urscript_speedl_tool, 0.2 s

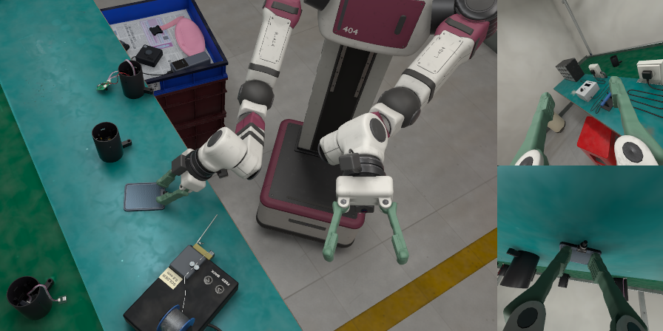R -131 950 565, -64 76 -6, 9 -1 -100, 30. L 218 656 293, -10 10 -99, -96 26 12, 92. Camera 976, 5 83 56, 100 -6 0

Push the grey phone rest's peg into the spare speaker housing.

speedl(in_tool([0.008, -0.001, 0.013, 0.00, 0.00, 0.00]), a=5) # right
rq_move(179) # right
speedl(in_tool([0.000, 0.000, 0.000, 0.00, 0.00, 0.00]), a=5) # left
rq_move(20) # left
